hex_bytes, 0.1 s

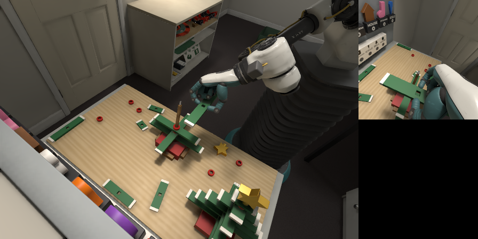R 111 376 365, -20 94 -29, -84 -1 53, 14, tips 18 26 107, 17 65 108, 7 45 62, -10 43 56, -22 42 51. Base. Camera 637, 8 77 64, 99 -11 0

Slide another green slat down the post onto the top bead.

8388CB8037F67FE80AFFF800800800800800800800800800800800800800800800800800800
